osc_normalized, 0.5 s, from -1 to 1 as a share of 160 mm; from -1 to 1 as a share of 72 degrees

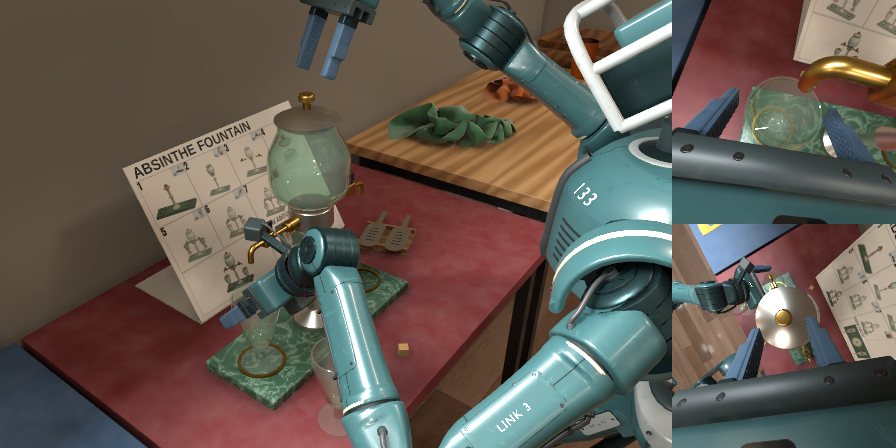R 501 61 462, 22 38 -90, 87 -50 0, 50. L 550 208 137, 69 -18 -70, -25 -97 1, 99. Base. Camera 144 844 709, 34 -79 -51, -92 -38 -1

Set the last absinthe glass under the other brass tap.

[-0.071, 0.097, -0.003, 0.033, -0.046, 0.027, -0.64, -0.047, 0.014, 0.050, 0.000, 0.000, 0.000, -0.85, 0.000, 0.000, 0.000]
